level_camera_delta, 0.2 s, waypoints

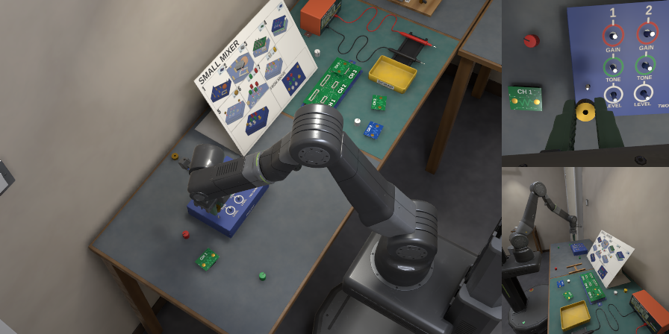R -182 1534 842, 0 100 -1, 54 1 84, 18. Base. Camera 1652, -5 85 53, 100 6 0

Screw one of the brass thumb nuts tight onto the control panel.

R499511501500500500482 B500500500
